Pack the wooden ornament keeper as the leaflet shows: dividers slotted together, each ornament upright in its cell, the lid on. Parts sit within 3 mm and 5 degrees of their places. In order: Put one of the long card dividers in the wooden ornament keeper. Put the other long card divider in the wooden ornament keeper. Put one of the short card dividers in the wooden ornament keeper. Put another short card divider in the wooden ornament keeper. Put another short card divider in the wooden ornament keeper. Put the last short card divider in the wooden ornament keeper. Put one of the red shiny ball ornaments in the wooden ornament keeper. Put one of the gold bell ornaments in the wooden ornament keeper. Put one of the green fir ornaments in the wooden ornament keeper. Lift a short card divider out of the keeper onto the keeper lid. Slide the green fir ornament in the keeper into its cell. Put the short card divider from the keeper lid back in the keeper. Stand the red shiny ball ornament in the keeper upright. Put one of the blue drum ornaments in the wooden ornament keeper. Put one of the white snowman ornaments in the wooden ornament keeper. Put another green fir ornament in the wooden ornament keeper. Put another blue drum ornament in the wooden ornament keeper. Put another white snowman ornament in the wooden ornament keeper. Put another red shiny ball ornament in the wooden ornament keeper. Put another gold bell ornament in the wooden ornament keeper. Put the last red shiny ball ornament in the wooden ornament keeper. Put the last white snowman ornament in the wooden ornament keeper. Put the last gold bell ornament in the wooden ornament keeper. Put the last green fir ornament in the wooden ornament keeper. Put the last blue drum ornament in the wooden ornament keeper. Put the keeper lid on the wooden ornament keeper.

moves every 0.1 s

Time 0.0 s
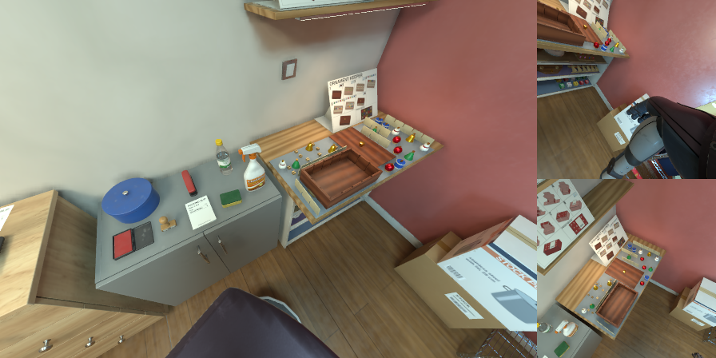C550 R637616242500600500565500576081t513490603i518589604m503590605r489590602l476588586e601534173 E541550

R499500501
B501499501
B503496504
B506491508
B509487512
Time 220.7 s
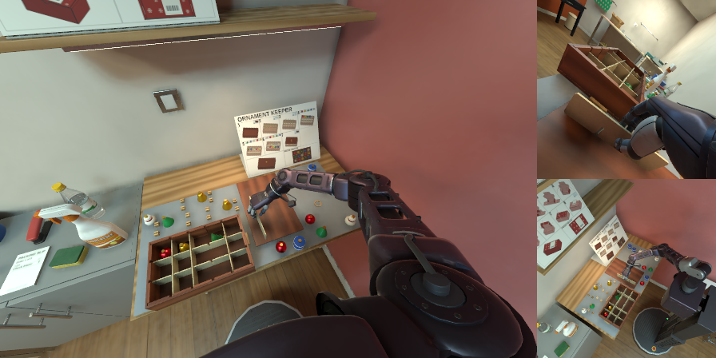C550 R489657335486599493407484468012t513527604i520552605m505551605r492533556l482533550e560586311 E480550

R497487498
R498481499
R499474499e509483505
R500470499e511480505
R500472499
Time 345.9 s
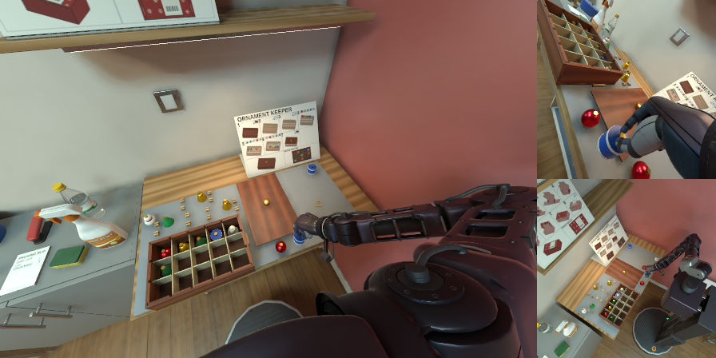C550 R527645310495600505424493564002t513529604i513550606m506537558r492535551l482533547e601565285 E480550

R452477491500497500500
R441489489500496500500
R435497488500496500500e455539537
R434499488500496500500
R434499488500496500500
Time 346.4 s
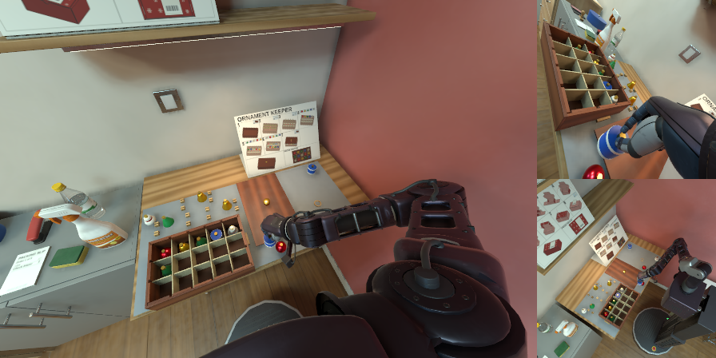C550 R501637305495600504420493560002t513529604i513550606m506537558r492535551l482533547e584580299 E480550

R435499487500497500500
R435499487501497500500e433528520
R434499487501497500500e431523515
R434500487500497500500e431518510
R434500487500497500500e433514504
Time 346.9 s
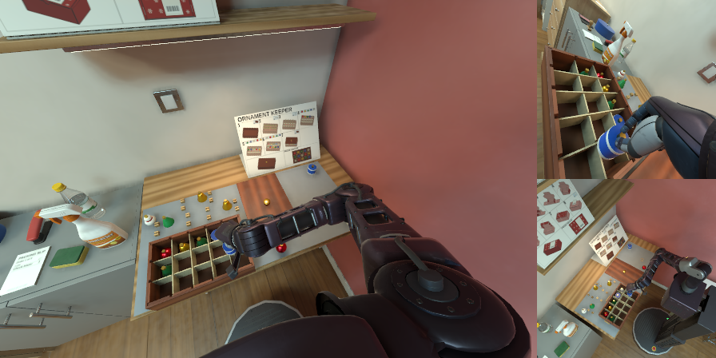C550 R468638299495600504417494555002t513529604i513550606m506537558r492535551l482533547e550594309 E480550

R435499487501496501500e434510499
R436499486500496501500e437506495
R441499487500497501500e443503493
R449500490500498500500e452500491
R463505493501498500500e467501490
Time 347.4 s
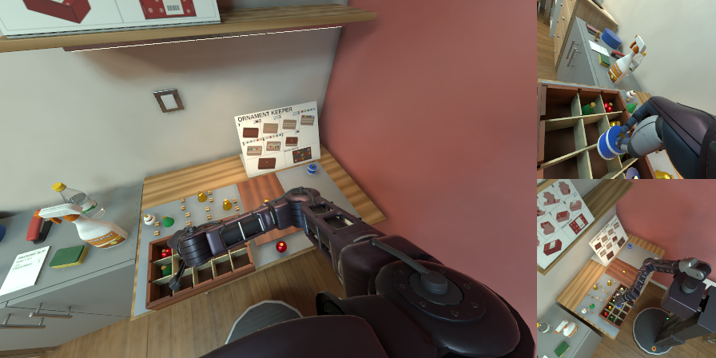C550 R435637293495600504414494551002t513529604i513550606m506537558r492535551l482533547e520597307 E480550

R475511495e479503490
R487516496500499501500
R495516498
R499511500
hold
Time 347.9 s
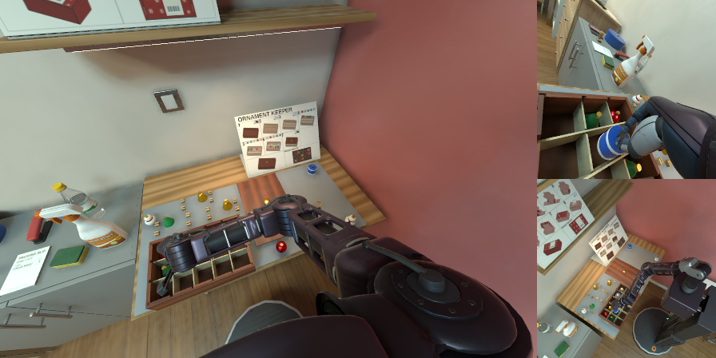C550 R428643291495600504413493549002t513529604i513550606m506537558r492535551l482533547e514599303 E480550

R500501499
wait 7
R500500499
hold
hold
R500507499500500502500
R500515498500500503500
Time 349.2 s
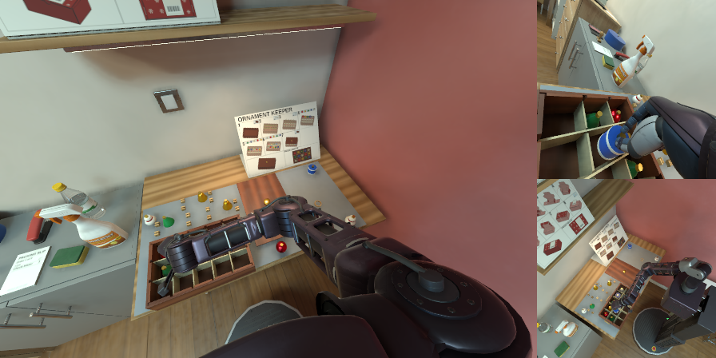C550 R428645291493600504413492549002t513529604i513550606m506537558r492535551l482533547e515600302 E480550

R500523498
R499525498500500502500
R499522499
R500517499
R500510499500500500500
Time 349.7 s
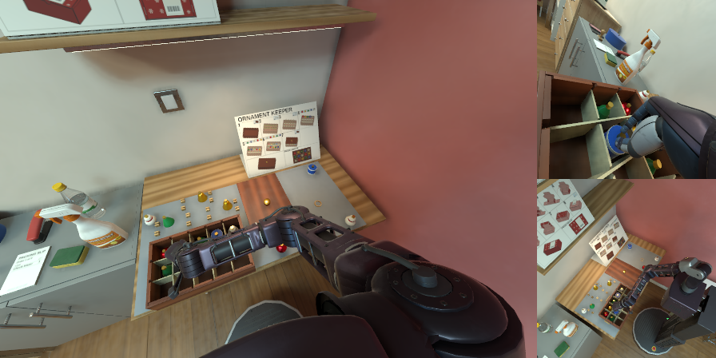C550 R428656291490599503414490549002t513529604i513550606m506537558r492535551l482533547e517605298 E480550

R500507499
hold
hold
hold
Rt500502500i501497499
Rt499500500i500499500
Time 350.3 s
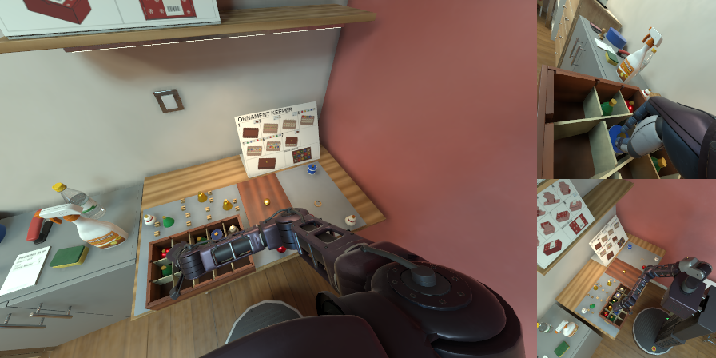C550 R428657291491599503414490549002t513529604i513550606m506537558r492535551l482533547e517605297 E480550

Rt500498500i500502500
Rt500497500i499504500
hold
Rt500498500
Rt500498500
Rt500498500
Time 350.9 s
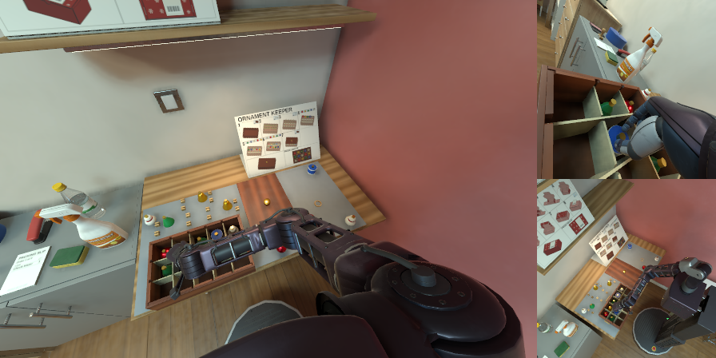C550 R428657291491600503414490549007t512526604i513554606m506537558r492535551l482533547e517605297 E480550

hold
Rt500498500
hold
hold
R500491500e499494506
R502480500t501499500e501491511
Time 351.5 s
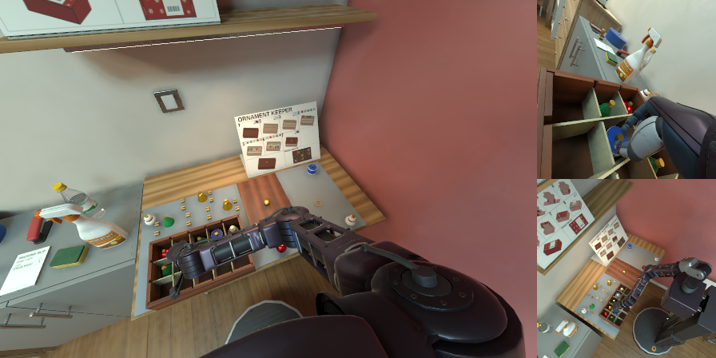C550 R428655291491599504414490549009t512524604i513554606m506537558r492535551l482533547e517605298 E480550

R510469503t501500500i500501500m500500502r500500501l500500501e509488516
R522466505r500500502e520487519
R539473510500497500500t500500501l500500501
R552485513500494499500m500500502r500500502l500500501
R561495516500492499500l500500501
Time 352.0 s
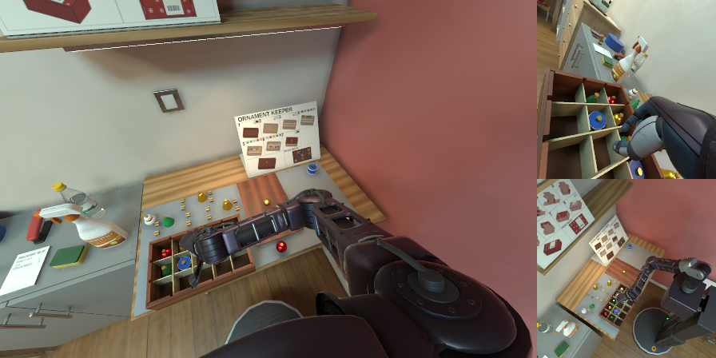C550 R445643296491599503411490545010t513524605i513555606m506537560r492534554l482533548e530598307 E480550

R565499517500493499500r500500502l500500501e568480512
R566500517500494499500m500500501l500500501e570475506
R565500517499494499500e569471500
R566501517499493499500r500499501l501500501e568468494
R566501517500493499500e565465489
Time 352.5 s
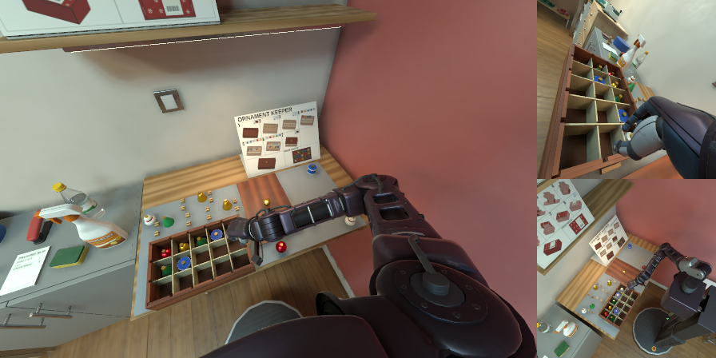C550 R478643304491600502406491534010t513524605i513555606m506537562r492534556l482533550e564586309 E480550

R566500517500494499500e560462484
R564500517500494499500e553460481
R564500517500494499500e545458480
R562500516500494499500
R548500513499495500500
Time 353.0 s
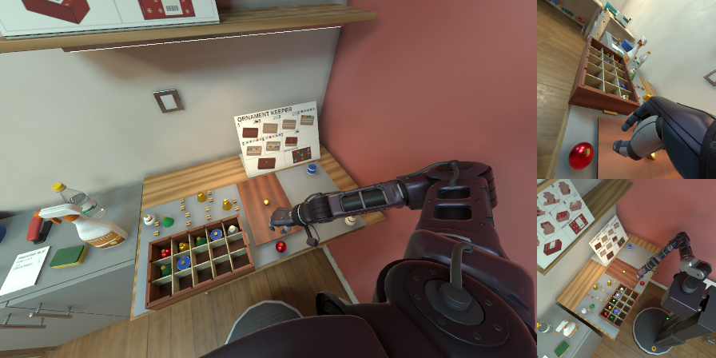C550 R508643312492600502403492525010t513524605i513555606m506537562r492533556l482533550e590566300 E480550

R533500509499497500500
R525500507500497499500
R523501506500497499500e505481498
R523500506500497499500e501478503
R522501506e502483500
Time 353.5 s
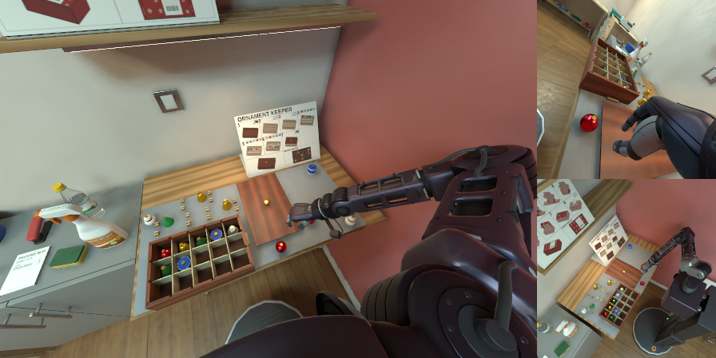C550 R522643316491600501402491519010t513524605i513555606m506537562r492533556l482533550e594555298 E480550

R518500506e506494493
R515501503500498499500e511504486
R514499502e512508483
R515499503500498500500e512506483
R515499503e510505485
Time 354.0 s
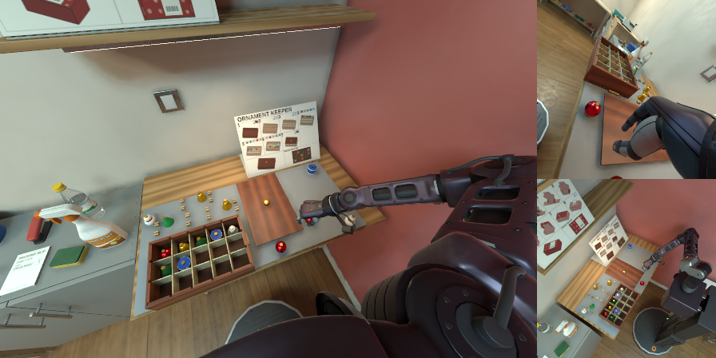C550 R532643319492600501402492517010t513524605i513555606m506537562r492533556l482533550e598555292 E480550

R515500504500498500500e508504487
R515500504e507503489
R527500507500497499500e508502485
R545499512500495499500
R560499515500494499500
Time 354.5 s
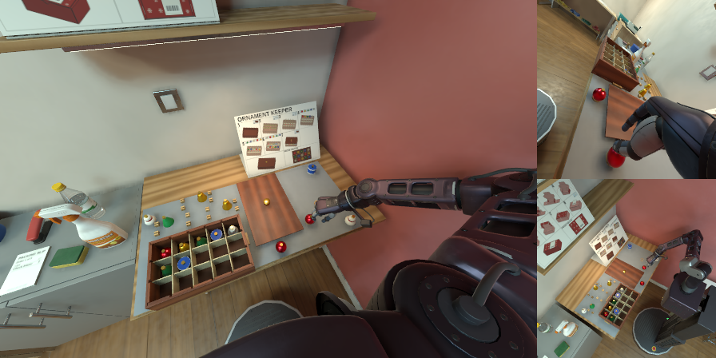C550 R548643323493600501401493512010t513524605i513555606m506537562r492533556l482533550e603556285 E480550

R565499517500494500500
R564500517500494500500
R561500517500494499500
R553502515500494499500
R543506512500495499500
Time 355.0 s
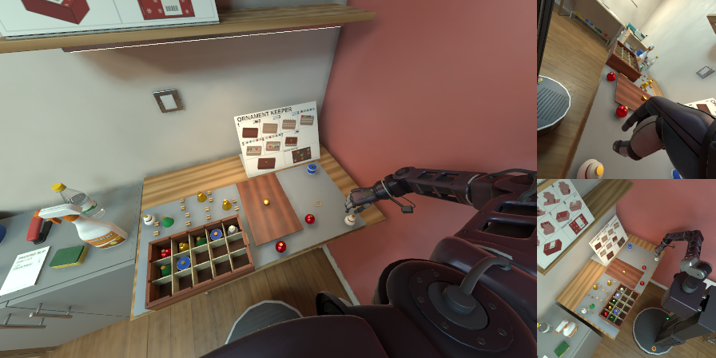C550 R576643331492600500400492502010t513524605i513555606m506537562r492533556l482533550e603557284 E480550

R528511508
R514516504
R504514501
R500508500
hold
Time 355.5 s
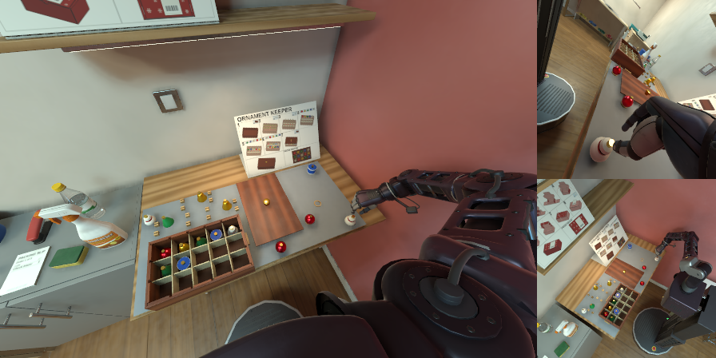C550 R584649333493600500400493500010t513524605i513555606m506537562r492533556l482533550e599562289 E480550

hold
R499499499
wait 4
R498499499
hold
hold
R498500500
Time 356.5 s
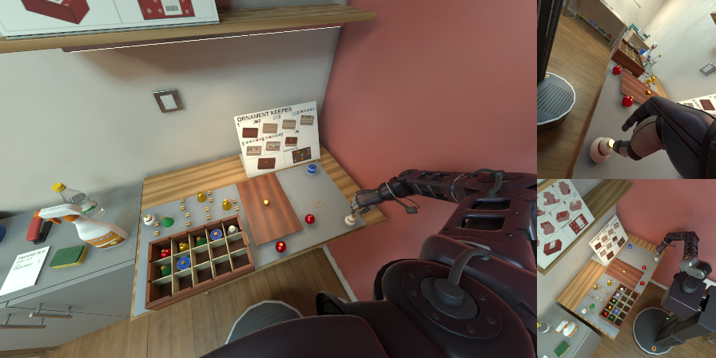C550 R584649333493600500400493500010t513524605i513555606m506537562r492533556l482533550e599562289 E480550

R498506501500499499500
R498513501
R499517501
R499516501501500500500
R499514500
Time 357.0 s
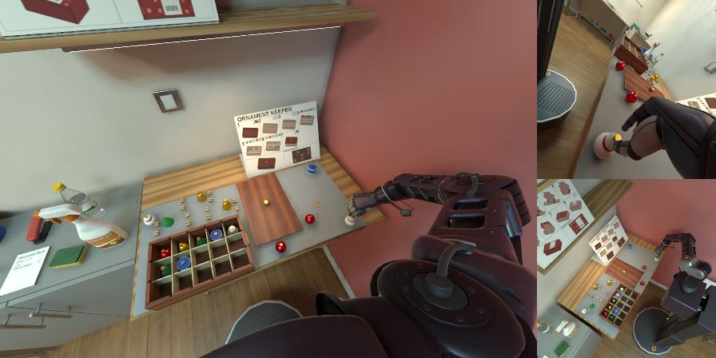C550 R584655334493600500400493499010t513524605i513555606m506537562r492533556l482533550e596567291 E480550

R499511499
R499506499
hold
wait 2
Rt500507500i501494500
hold
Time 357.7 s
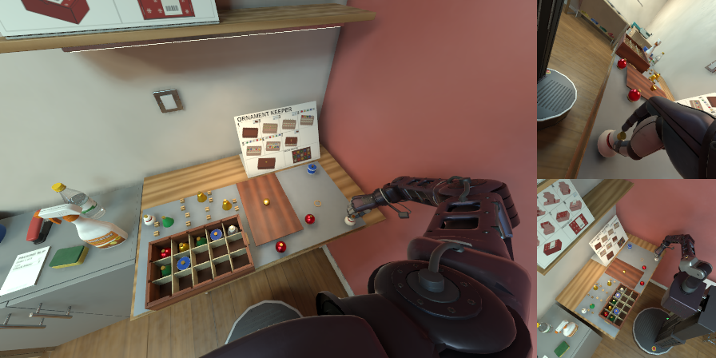C550 R584658334493600501400493499008t513525605i513554606m506537562r492533556l482533550e595570292 E480550

Rt500507500i501493500
Rt499507499
Rt500506498i500494498r500500499
Rt501507497i501493497m500500498r500500498l500500498
Rt501506498m500500497r500500497
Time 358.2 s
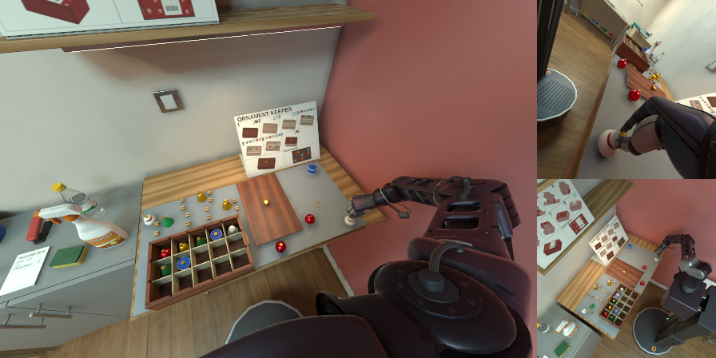C550 R584658334493600501400493499002t512529605i513550606m506537561r492533555l482533549e595570292 E480550

Ri501494498l500500498
Rm500500498r500500498l500500498
hold
hold
R499491499m500500499r500501499l500501499e505497495
R498480499e510488491
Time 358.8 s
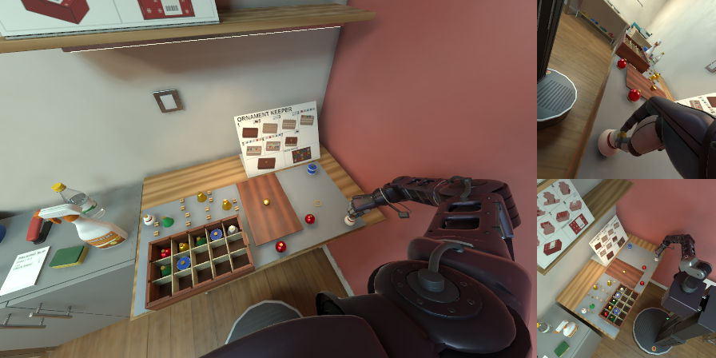C550 R584657334493600501400493499002t512529605i513550606m506537558r492534552l482533546e596569291 E480550

R497465498e517480484
R492455498
R481456494
R466464491
R451477487499502500500
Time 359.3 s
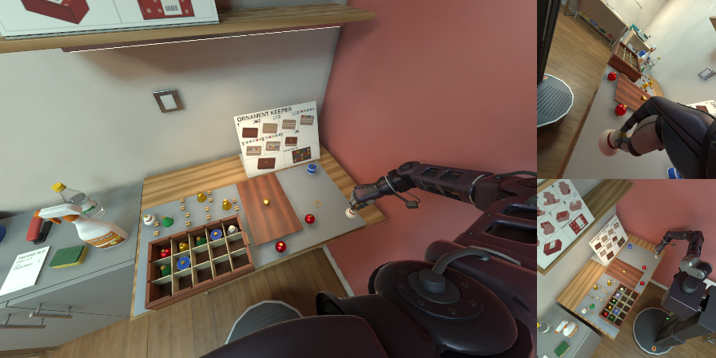C550 R577638332494600501400494499002t512529605i513549606m506537558r492534551l482534546e604557282 E480550

R441489485499503501500
R435497483500503501500
R434500482500502501500
R433500482500502501500
R433499483500502501500
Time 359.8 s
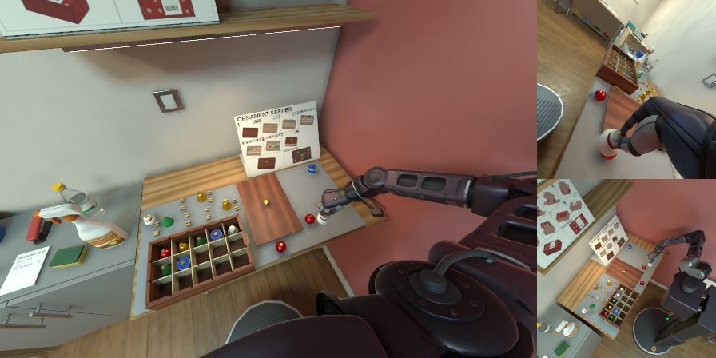C550 R546636324494600501400494504002t512529605i513549606m506537557r492534551l482534546e604556282 E480550

R432499482500503501500
R432499482e483515525
R433499482499503500500
R433499482500503500500
R434500482500503500500
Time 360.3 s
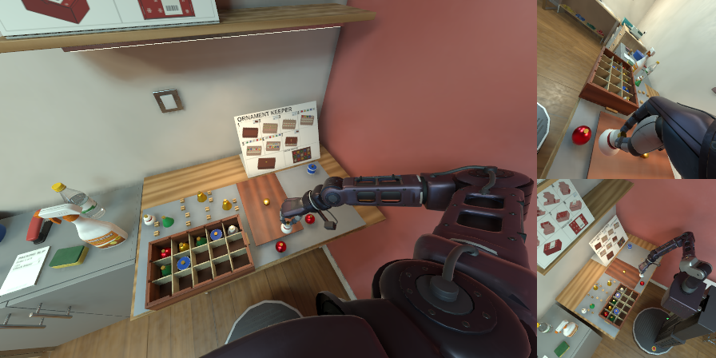C550 R513636315494600501400494508002t512529605i513549606m506537557r492534551l482534546e594565295 E480550

R434500482500503500500
R434499483500503500500
R433499482500503501500
R433499482500503501500
R434500482
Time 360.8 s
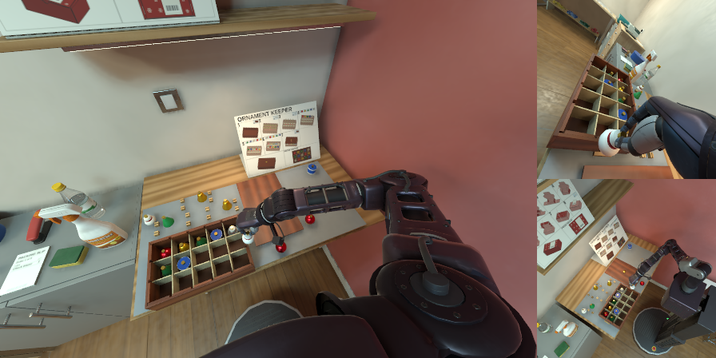C550 R483635307494600500401494512002t512529605i513549606m506537557r492534551l482534546e571583307 E480550

R435500482501502500500
R435500482501503500500
R441499483
R449500486500502501500
R461505489
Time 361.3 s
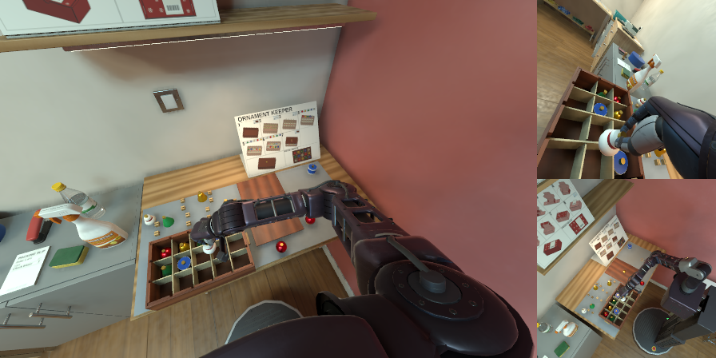C550 R450636298494600501401494516002t512529605i513549606m506537557r492534551l482534546e541595310 E480550

R473511492501501500500t502507498i500495499
R486515495e485506495
R494516497
R498510499
hold
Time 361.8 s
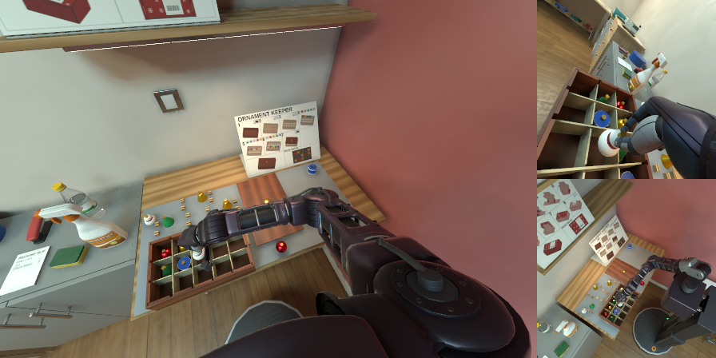C550 R442642296494600501402494517002t513530605i513550606m506537557r492534551l482534546e533598307 E480550

hold
hold
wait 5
R500501499t500505498i501494498
hold
hold
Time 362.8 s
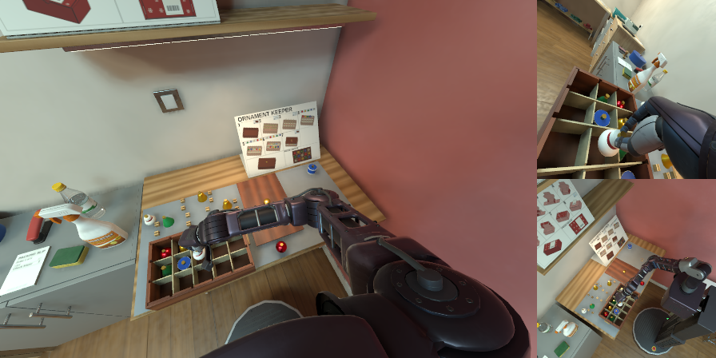C550 R442642296494600501402493517002t513529605i513550606m506537557r492534551l482534546e534598307 E480550

hold
R499507498
R499515498
R500523498
R500525499
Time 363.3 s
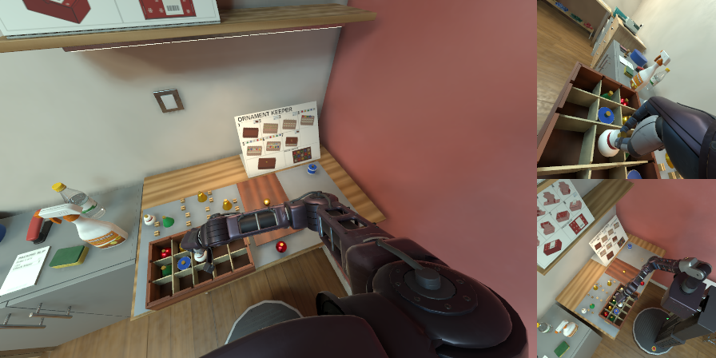C550 R442647296494600501402493517002t513529605i513549606m506537557r492534551l482534546e534600306 E480550

R500522498
R499517499
R499511499
R499507499
R499503499
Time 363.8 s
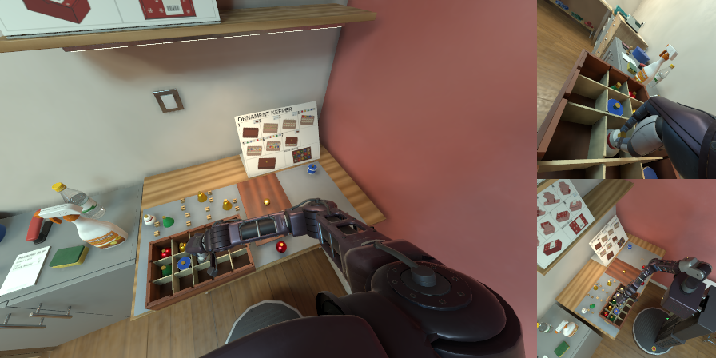C550 R442656296494600501402493517002t513529605i513549606m506537557r492534551l482534546e534604303 E480550

hold
hold
Rt501505499i501496499
Rt500502500i500499500
Rt500499500i500501500
Rt500497500i499503500
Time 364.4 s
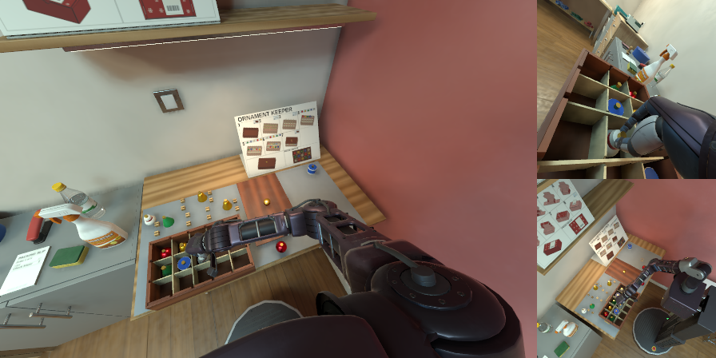C550 R442656296493600501402493517003t513528605i513550606m506537557r492534551l482534546e533604303 E480550

Rt500495500i499504500
hold
Rt500499500m500500502r500500501l500500501
Ri500501499m500499503r500500502
Rr500499502l500500501
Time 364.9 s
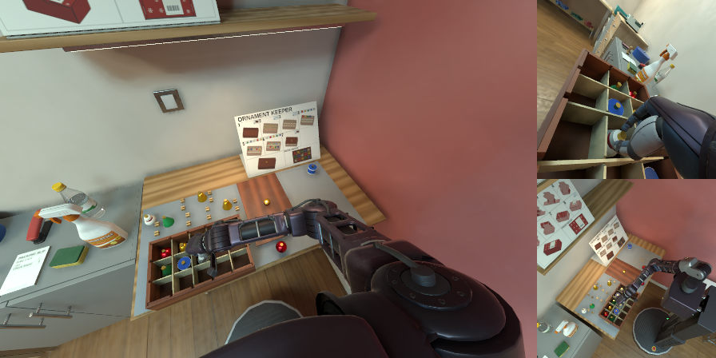C550 R442656296493600501402493517008t513525605i513554605m506536560r492534553l482534547e534604303 E480550

Rm499500502r500500502l500500501
Rm499500502r500500502l500499503
hold
Rm500500501
hold
Ri500499500
hold
R500495499i500500501
R500486499
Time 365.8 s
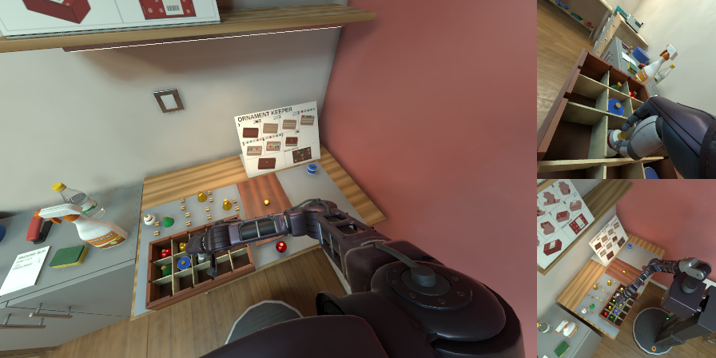C550 R442656296494600501402493517008t513525605i513554605m505536562r492534555l482533550e534604303 E480550

R506476502t500499500
R517469506
R533472512i500500499e533480515
R547482518e548478512
R557493521500500500500e558478505
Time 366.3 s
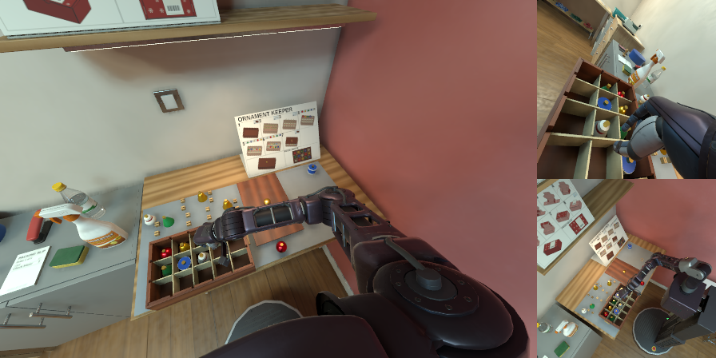C550 R451644300493600502402493517009t513524605i513554605m505536562r492534555l482533550e546596308 E480550

R562498522e562476499
R563500522e561472495
R563500523e558468491
R562500523e553466488
R562500523e547464486
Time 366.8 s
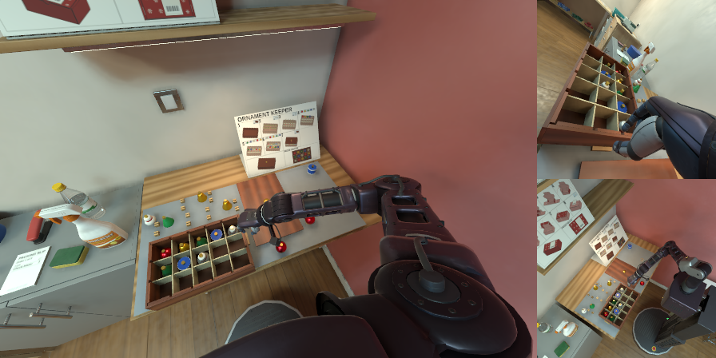C550 R485643312493600502402493517009t513524605i513554605m505536562r492534555l482533550e575582305 E480550

R562501523
R562500523
R562500523
R562500523
R561500523
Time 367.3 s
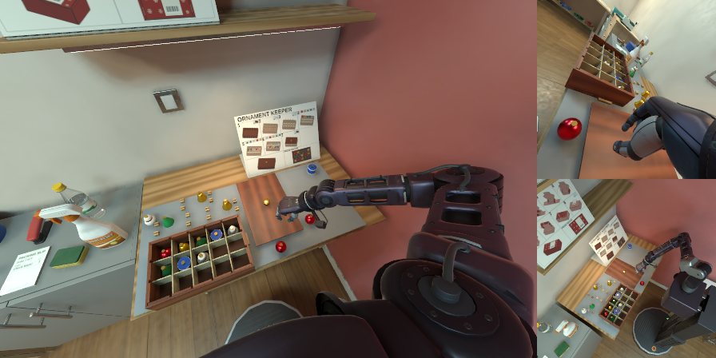C550 R517643324493600502402493517009t513524605i513554605m505536562r492534555l482533550e593566296 E480550

R560500522
R552502519
R540506515
R526511510500500500500
R513516505
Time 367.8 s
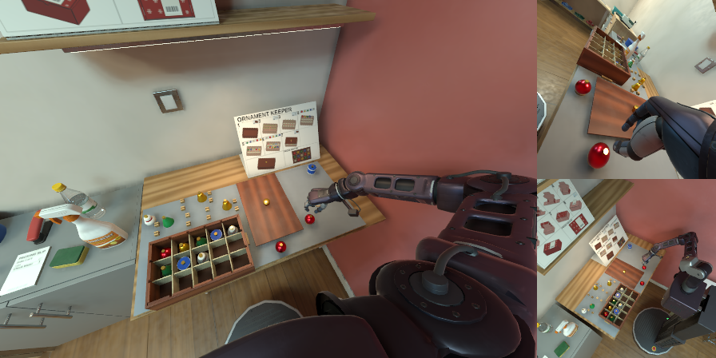C550 R540645333493600502402493517009t513524605i513554605m505536562r492534555l482533550e599563289 E480550

R504514501
R500508500
hold
hold
hold
hold
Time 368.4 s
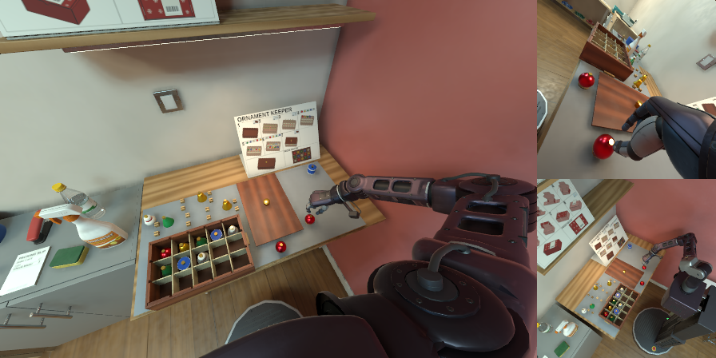C550 R543649334493600502402493517009t513524605i513554605m505536562r492534555l482533550e598566290 E480550

hold
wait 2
R498507500
R498514501
R498518501
R498516501
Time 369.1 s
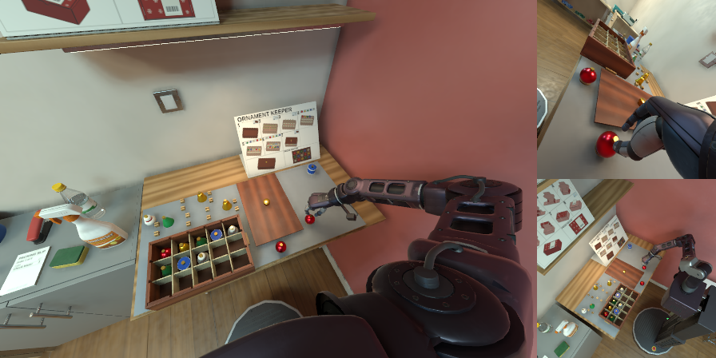C550 R542655334493600502402493517009t513524605i513554605m505536562r492534555l482533550e596569291 E480550

R499514500
R499511499
R499506499
hold
hold
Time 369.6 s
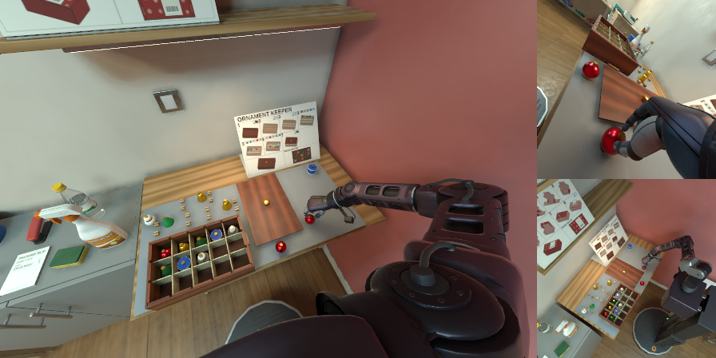C550 R542659334493600502402493517009t513524605i513554605m505536562r492534555l482533550e595572292 E480550

hold
Rt500506499i500496500
hold
Rt500506500i500496500
Rt500504500i500495500
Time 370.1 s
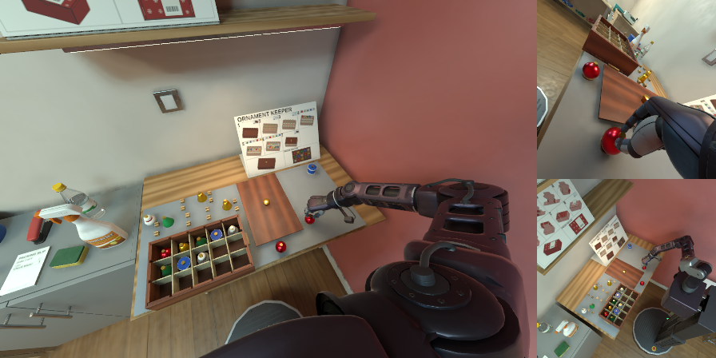C550 R542659334493600502402493517003t512528605i513551605m505536562r492534555l482533550e595572292 E480550

Rt500504500i500497500
Rt500506500i500500499
Ri500501499
Rt501504499i501496499
Rt501506498i501492499m500500498r499500499l500500499
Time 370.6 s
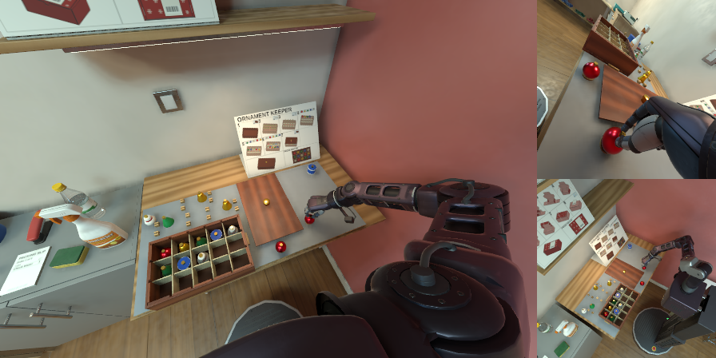C550 R542658335493600502402493517001t512530605i513551606m505536562r492534555l482533550e595572292 E480550

Rr499500498l500500498
Rm500500497r500500497
Rt501506498i501495499l501500498
Rm500500498r500501498
hold
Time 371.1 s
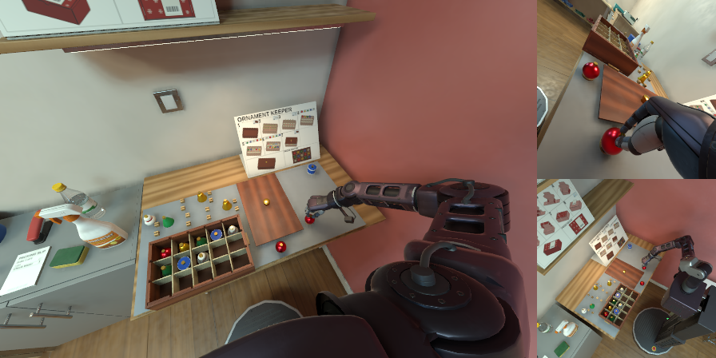C550 R542658335493600502402493517000t512530605i514550606m505537558r492534551l482533547e595572292 E480550

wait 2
R499500500
R499499500
R499496500
R499489499
R499479499
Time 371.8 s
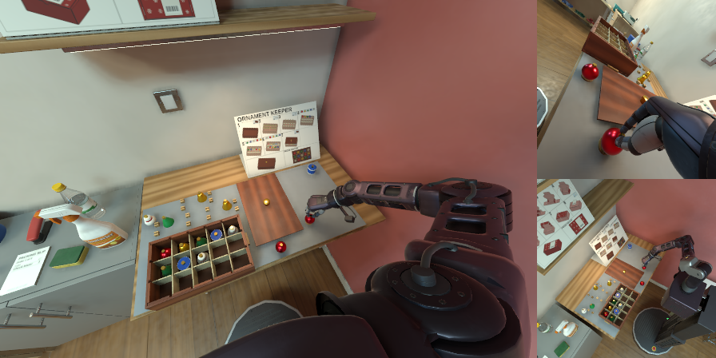C550 R542657334493600502402493517000t512531605i514549606m505537558r492535551l482533547e595570291 E480550

R496466498
R491457497
R479459492
R466466487499502500500
R451479481499503500500e495495509
